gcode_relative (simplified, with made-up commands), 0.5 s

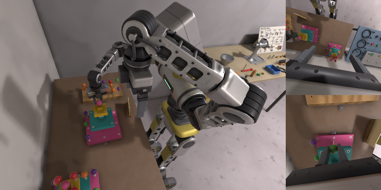R 449 -208 158, 0 0 -100, -98 -18 0, 26. L 345 209 606, 0 0 -100, 0 100 0, 110. Base. Camera 451 530 962, -27 -65 -71, -95 29 9

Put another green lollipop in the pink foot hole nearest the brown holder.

T1 G91 G1 X-2.4 Y4.9 Z-16.7 A0.3 B0.0 C-1.3 S23.4
